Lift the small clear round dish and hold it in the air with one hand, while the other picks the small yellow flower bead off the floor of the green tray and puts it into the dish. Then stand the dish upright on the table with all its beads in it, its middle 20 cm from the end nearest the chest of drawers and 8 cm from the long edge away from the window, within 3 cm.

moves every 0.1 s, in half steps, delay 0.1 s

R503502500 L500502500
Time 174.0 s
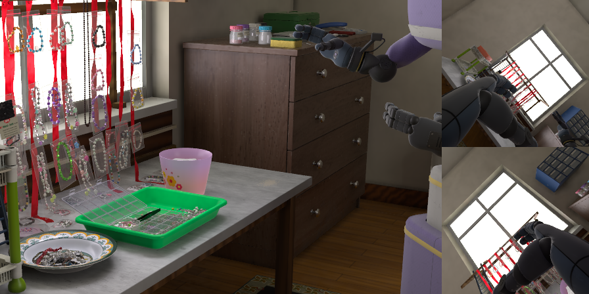C514 R557543713414485452458469585082t517489604i526592607m507592607e659517733 L598569605489483598599510513083t517511604i526408607m507408607e665523568

R492498496504500499500 L497496500506500501500
R474492489512500496500 L490484500513502500500
R454486480521498491500 L480470500522504499500
R439482473529498488500 L473458498530506500500
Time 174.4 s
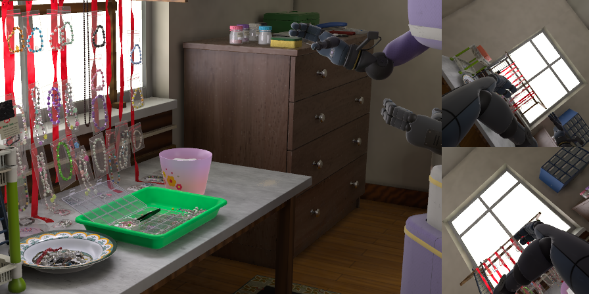C514 R553542712413490451457465583082t517489604i526592607m507592607e658517733 L596566605490477597599509513083t517511604i526408607m507408607e664523568

R433478471533498487500 L469452499533506500500
R431478469536498488500 L470450500534506499500
R431478469536498488500 L470448500536504501500
R430478468533498487500 L469450499536504501500
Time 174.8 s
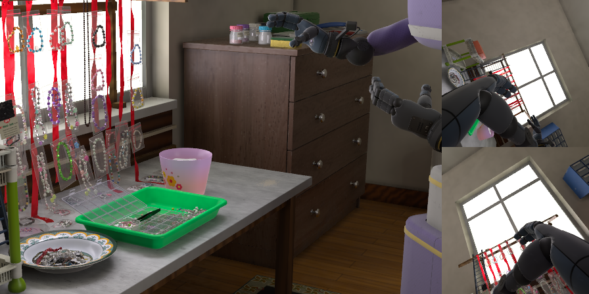C514 R540538706414508450453451573082t517489604i526592607m507592607e653520730 L590556605493457590599506510083t517511604i526408607m507408607e660522570

R430476468533498487500 L467450500536506501500
R431478469533496487500 L467450500534506499500
R430478468535496486500 L468448501534506499500
R430476468536498488500 L471448502534506499500
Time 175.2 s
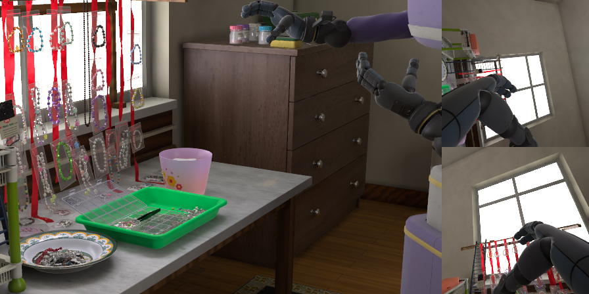C514 R523533699417531454445438557082t517489604i526592607m507592607e644523722 L582543604497433574600503507083t517511604i526408607m507408607e656522573

R430476468534498489500 L470448500534506499500
R430478468533498487500 L470448500536504501500
R429478466535498486500e429494423 L468448501536504501500e488498504
R431478465536498488500e425486439 L468448501534506499500e485496494
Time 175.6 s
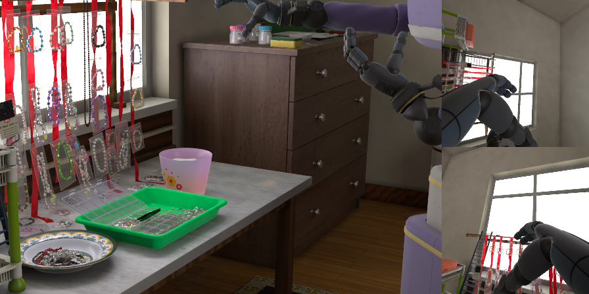C514 R507528692422550463438432539082t517489604i526592607m507592607e631525706 L576530604499416554600501504083t517511604i526408607m507408607e654522576

R429478466534500489500e422480451 L468448501534506499500e485494494
R430478468533500487500e421476462 L471448502534506499500e485494497
R430480468535498486500e420472471 L471446502534506499500e482494496
R429478466535498486500e419466479 L471446502534506499500e479494496
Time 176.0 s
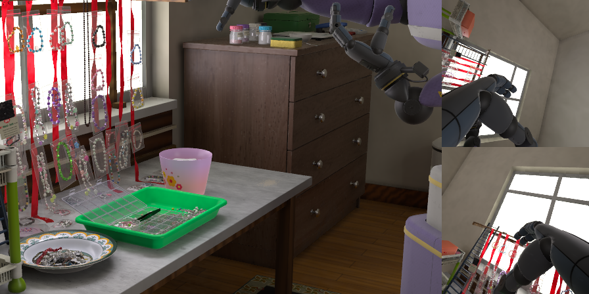C514 R491524685427565477431430520082t517489604i526592607m507592607e615521696 L569518603500405531600500499083t517511604i526408607m507408607e651521575

R433480468533498487500e420464488 L472448503533504500500e478492497
R440482471530498490500e426464496 L474454502530504500500e479494499
R451484475524498492500e437466503 L478460501524504499500e480494500
R463488481520498493500e449468506 L484470502520504500500e483492498
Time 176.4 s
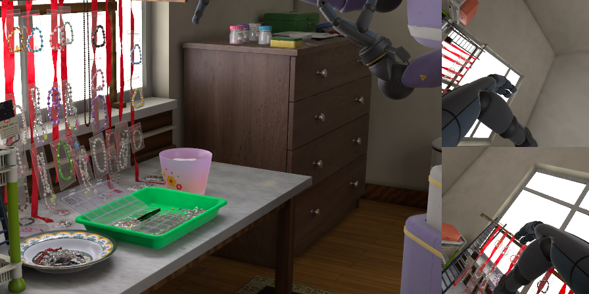C514 R479520680433574491426433505082t517489604i526592607m507592607e599514693 L563509603500401510600500496083t517511604i526408607m507408607e646520575

R477492490512500496500e466478505 L491480502513502500500e485494497
R492498496504500499500
hold
hold
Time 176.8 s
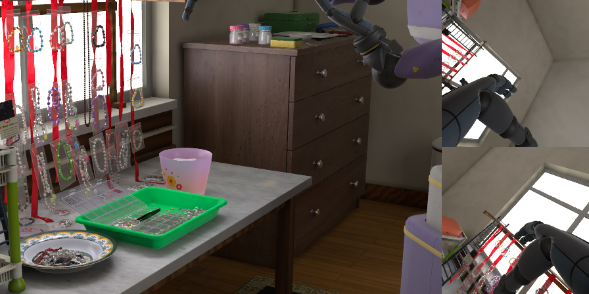C514 R473519677436577498423436498082t517489604i526592607m507592607e592510694 L560504603500400500600500494083t517511604i526408607m507408607e644519574

hold
hold
R504502499 L503502500
L504502499
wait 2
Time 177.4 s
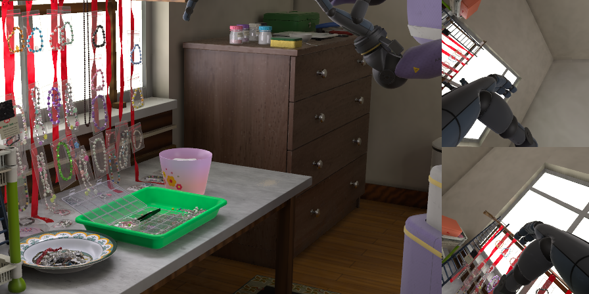C514 R473519677436577498423436498082t517489604i526592607m507592607e592510694 L561504603500400500600500494083t517511604i526408607m507408607e644519574

hold
R503502500 L503504500
R503508500e498504497 L503510500e498506501
R503516500e496512495 L501516502e498514501
R502522499e495522496 L500522500e499522498
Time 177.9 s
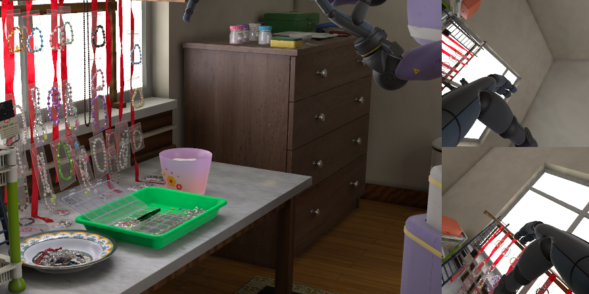C514 R473519677436577498423436498082t517489604i526592607m507592607e592510694 L561505603500400500600500494083t517511604i526408607m507408607e644519575

R502526499e496528498 L502528499e500530497
R502534499e496536498 L502534499e500536497
R503540500e496542498 L503540500e499542496
R501546502502500499500e496546498 L503546500e498544497
